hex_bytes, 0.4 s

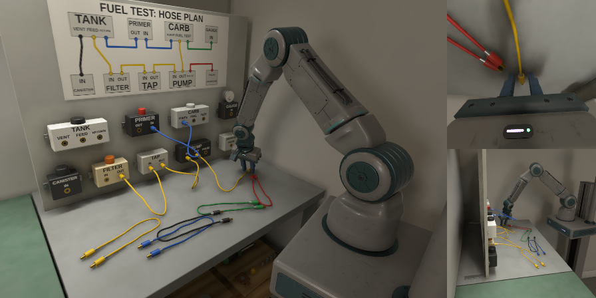R 129 494 1018, 19 92 34, -86 -1 51, 28. Camera 509, 2 37 93, 100 -4 0

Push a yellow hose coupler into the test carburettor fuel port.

7FD7FB7FD800800800FF3
